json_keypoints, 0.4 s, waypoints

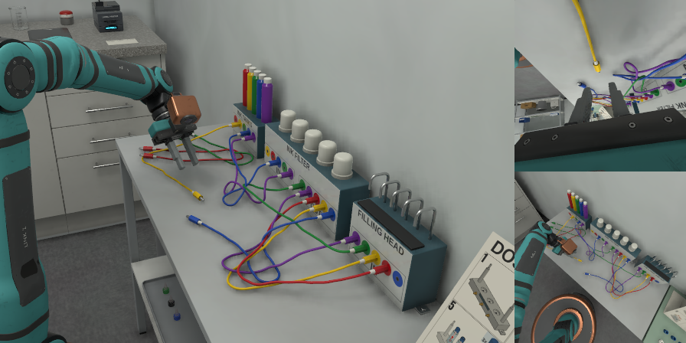R 479 321 85, 24 -65 -72, 94 34 1, 29. Camera 240 -906 710, 29 84 -46, 95 -32 2
{"arm": {"points": [450.0, 398.9, 170.6, 456.0, 312.1, 84.4, 502.2, 329.0, 84.6]}}

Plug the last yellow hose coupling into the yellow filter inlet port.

{"arm": {"points": [460.8, 367.7, 113.8, 465.4, 278.9, 29.5, 511.9, 295.0, 29.5]}}
